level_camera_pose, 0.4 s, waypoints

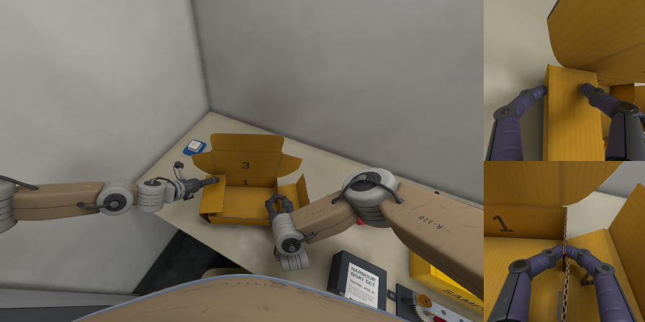R 133 604 305, 1 42 91, 100 1 -2, 0, tips 0 -7 144, 0 6 146. L -117 570 346, 48 66 57, 82 -58 -2, 45, tips 0 30 146, 0 -31 147. Base. Head 0 52. Camera 659, 0 79 62, 100 0 0
R533651326501542591600501498000t500500500i500500500 L471642337548566557582442498045t500500500i500500500 B500500500 E500500

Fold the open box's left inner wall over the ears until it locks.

R533652326502539592600500498000t500527482i500460468 L477646336525571565595469497031i500505500
